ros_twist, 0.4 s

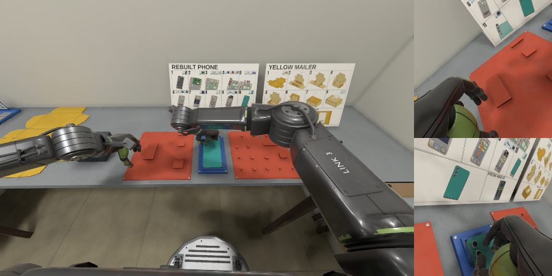R 522 17 25, 1 -2 -100, 67 -75 3, 6, tips 18 32 106, 18 62 108, 6 43 74, -10 41 66, -21 39 60. L 402 290 62, 0 -1 -100, -100 -4 0, 54, tips 15 -13 125, 23 -82 126, 7 -81 125, -10 -41 66, -22 -39 60. Base. Camera 102 5 488, 69 2 -73, 3 -100 0

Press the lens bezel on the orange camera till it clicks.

right_twist: {linear: {x: -0.001, y: 0.000, z: -0.007}, angular: {x: 0.00, y: -0.02, z: 0.00}}
right_gripper: {position: 0.000}
right_thumb: {thumb_x: 0.000, thumb_y: 0.000, thumb_z: 0.000}
right_index: {index_x: 0.000, index_y: -0.011, index_z: 0.000}
right_middle: {middle_x: 0.000, middle_y: 0.000, middle_z: 0.000}
right_ring: {ring_x: 0.000, ring_y: 0.000, ring_z: 0.000}
right_little: {little_x: 0.000, little_y: 0.000, little_z: 0.000}
left_twist: {linear: {x: 0.000, y: 0.000, z: 0.000}, angular: {x: 0.00, y: 0.00, z: 0.00}}
left_gripper: {position: 0.054}
left_thumb: {thumb_x: 0.000, thumb_y: 0.000, thumb_z: 0.000}
left_index: {index_x: 0.000, index_y: 0.000, index_z: 0.000}
left_middle: {middle_x: 0.000, middle_y: 0.000, middle_z: 0.000}
left_ring: {ring_x: 0.000, ring_y: 0.000, ring_z: 0.000}
left_little: {little_x: 0.000, little_y: 0.000, little_z: 0.000}
cmd_vel: {linear: {x: 0.000, y: 0.000}, angular: {z: 0.000}}
